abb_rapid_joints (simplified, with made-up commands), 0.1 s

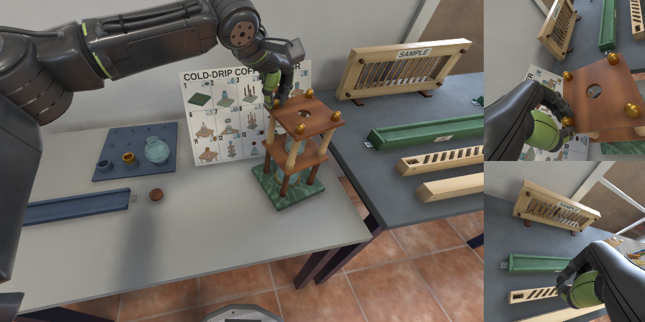R joints 89 64 -49 82 -118 98 -153, 522 -481 1093, -1 0 -100, 94 -35 -1, 0, tips 14 41 123, 18 52 125, 7 44 68, -10 41 61, -22 40 55. L joints 102 15 -89 83 83 -61 29, 546 -67 1006, 3 -3 -100, -74 68 -4, 11, tips 15 -33 124, 24 -59 125, 6 -59 125, -10 -42 57, -22 -41 51. Torso joints 338. Base. Camera 101 -1 1304, 66 2 -75, 2 -100 0
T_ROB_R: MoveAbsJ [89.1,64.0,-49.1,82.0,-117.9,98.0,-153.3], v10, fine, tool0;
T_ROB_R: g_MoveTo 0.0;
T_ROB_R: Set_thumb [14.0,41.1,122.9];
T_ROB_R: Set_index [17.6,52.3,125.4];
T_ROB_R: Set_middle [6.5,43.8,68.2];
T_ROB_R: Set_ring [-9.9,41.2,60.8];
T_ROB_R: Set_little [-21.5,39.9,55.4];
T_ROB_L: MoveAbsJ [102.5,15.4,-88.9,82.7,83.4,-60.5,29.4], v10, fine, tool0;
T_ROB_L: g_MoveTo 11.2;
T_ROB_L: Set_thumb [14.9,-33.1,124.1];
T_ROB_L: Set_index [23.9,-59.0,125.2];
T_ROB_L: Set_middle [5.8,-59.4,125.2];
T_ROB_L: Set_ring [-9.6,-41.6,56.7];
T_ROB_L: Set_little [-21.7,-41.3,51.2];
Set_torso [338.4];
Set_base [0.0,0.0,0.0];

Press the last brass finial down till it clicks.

T_ROB_R: Set_thumb [15.4,44.0,122.0];
T_ROB_R: Set_index [17.9,50.0,124.6];
T_ROB_R: Set_middle [6.5,43.8,68.6];
T_ROB_R: Set_ring [-10.0,41.6,61.2];
T_ROB_R: Set_little [-21.2,39.9,55.4];
T_ROB_L: MoveAbsJ [102.3,15.5,-89.0,82.8,83.1,-60.3,29.6], v20, fine, tool0;
T_ROB_L: g_MoveTo 0.0;
T_ROB_L: Set_thumb [16.9,-52.0,117.1];
T_ROB_L: Set_index [21.9,-50.0,122.2];
T_ROB_L: Set_middle [6.1,-50.5,121.2];
T_ROB_L: Set_ring [-10.6,-42.3,55.9];
T_ROB_L: Set_little [-21.5,-41.7,50.5];
